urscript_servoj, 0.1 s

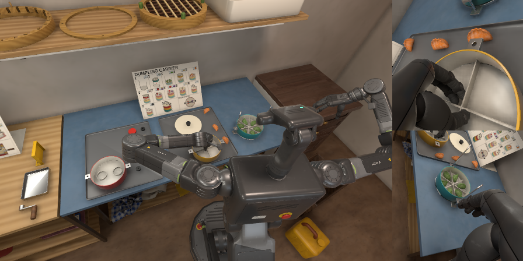R joints 121 85 -92 89 125 -96 -57, 371 -446 272, 0 0 -100, 34 94 0, 96, tips 15 -12 123, 21 106 124, 4 106 125, -13 107 122, -28 104 102. L joints 89 61 -108 136 39 -55 63, 370 153 28, 0 0 -100, -88 48 0, 13, tips 15 -32 124, 24 -59 125, 6 -60 125, -10 -41 58, -21 -40 53. Torso joints 261. Base. Camera -262 324 985, 62 -10 -78, -9 -99 5
servoj([2.1102, 1.4823, -1.6106, 1.5464, 2.1902, -1.6817, -0.9879]) # right
rq_move(0) # right
set_thumb([0.015, -0.012, 0.123]) # right
set_index([0.021, 0.106, 0.124]) # right
set_middle([0.004, 0.106, 0.125]) # right
set_ring([-0.013, 0.107, 0.122]) # right
set_little([-0.028, 0.104, 0.102]) # right
servoj([1.5565, 1.0605, -1.8822, 2.3750, 0.6771, -0.9647, 1.1018]) # left
rq_move(221) # left
set_thumb([0.015, -0.032, 0.124]) # left
set_index([0.024, -0.059, 0.125]) # left
set_middle([0.006, -0.060, 0.125]) # left
set_ring([-0.010, -0.041, 0.058]) # left
set_little([-0.021, -0.040, 0.053]) # left
set_torso([0.261])
set_base([0.000, 0.000, 0.0000])

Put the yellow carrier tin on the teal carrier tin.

servoj([1.6279, 1.0762, -1.8451, 2.4062, 0.7879, -1.0004, 1.0656]) # left
rq_move(254) # left
set_thumb([0.017, -0.047, 0.119]) # left
set_index([0.023, -0.052, 0.123]) # left
set_middle([0.006, -0.052, 0.122]) # left
set_ring([-0.010, -0.041, 0.057]) # left
set_little([-0.021, -0.041, 0.052]) # left
set_base([0.000, 0.000, -0.0001])
